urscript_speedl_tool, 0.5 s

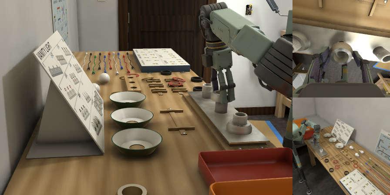R 242 314 1010, 17 98 4, -26 0 97, 68. Base. Camera 1253, 0 31 95, 100 -1 0

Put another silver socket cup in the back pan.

speedl(in_tool([0.014, 0.000, 0.073, 0.00, 0.00, 0.00]), a=5)
rq_move(131)
set_base([0.000, 0.000, 0.000])
